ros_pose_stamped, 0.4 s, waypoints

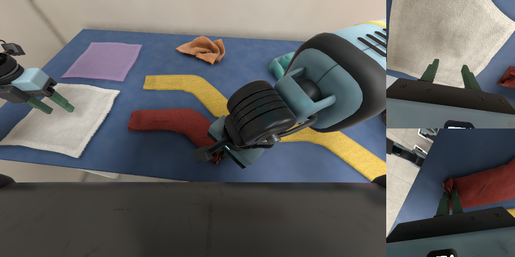R 331 -84 15, 4 5 -100, 73 68 6, 8. L 457 414 62, 0 0 -100, 9 -100 0, 55. Base. Head 0 61. Camera 213 0 377, 48 0 -87, 0 -100 0
right_pose: {position: {x: 0.3309, y: -0.0842, z: 0.0154}, orientation: {x: 0.402, y: 0.915, z: 0.029, w: 0.009}}
right_gripper: {position: 0.0079}
left_pose: {position: {x: 0.4570, y: 0.4138, z: 0.0618}, orientation: {x: 0.999, y: 0.046, z: 0.001, w: 0.002}}
left_gripper: {position: 0.0552}
base: {forward: 0.0000, left: 0.0000, turn_left: 0.000}
head: {pan: 0.001, tilt: 1.066}

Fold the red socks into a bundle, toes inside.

right_pose: {position: {x: 0.3349, y: -0.0802, z: 0.0134}, orientation: {x: 0.401, y: 0.916, z: 0.028, w: 0.007}}
right_gripper: {position: 0.0000}
left_pose: {position: {x: 0.4563, y: 0.4135, z: 0.0622}, orientation: {x: 0.999, y: 0.043, z: 0.001, w: 0.000}}
base: {forward: 0.0000, left: 0.0002, turn_left: 0.000}
